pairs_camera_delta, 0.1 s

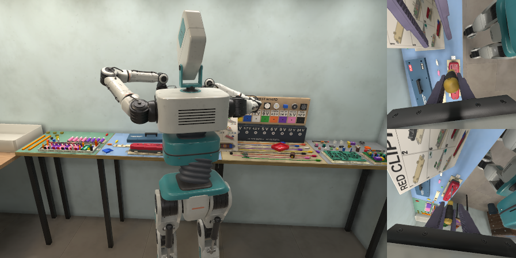R -78 -93 1530, -68 73 10, 24 35 -91, 44. L -193 -56 1516, -3 94 35, 7 35 -93, 35. Base. Camera 712, 2 -93 -35

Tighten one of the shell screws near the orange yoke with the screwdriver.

R: position x=+0 y=+0 z=+1 rotation rx=+0.0 ry=+0.1 rz=+0.0 | L: position x=-1 y=+4 z=+3 rotation rx=+0.2 ry=+18.3 rz=+6.8 grip=-34
